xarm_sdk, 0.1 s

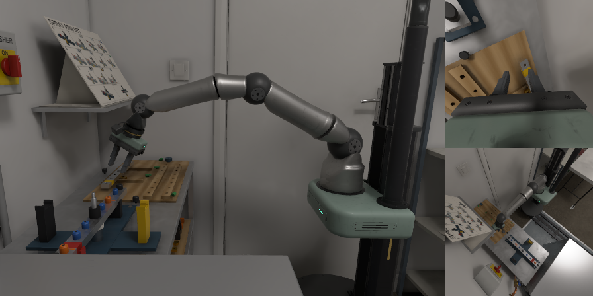R 818 52 103, 43 -5 -90, 86 -27 43, 39. Base. Camera 478 1070 403, -1 -97 -23, -100 1 1
arm.set_servo_cartesian([817.9, 52.4, 102.6, 154.5, -4.4, 74.7])
arm.set_gripper_position(304)
base.move(0.0, 0.0, 0.0)

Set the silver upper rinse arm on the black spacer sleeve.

arm.set_servo_cartesian([831.4, -6.6, 92.4, 152.1, 4.6, 75.2])
base.move(0.0, 0.1, 0.0)
